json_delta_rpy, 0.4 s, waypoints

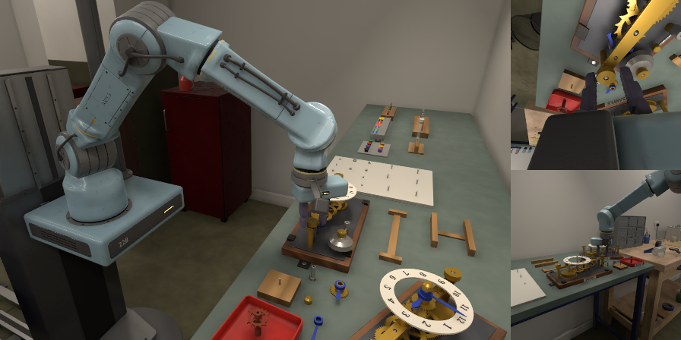R 633 31 93, 0 -1 -100, 75 66 0, 32. Base. Camera 781 -530 461, -39 83 -41, 91 42 0

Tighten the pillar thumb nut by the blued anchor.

{"arm": {"position": {"x": 0.6, "y": 1.8, "z": 0.2}, "rotation": {"roll": 0.5, "pitch": 0.0, "yaw": 0.2}, "grip": 0.00}}
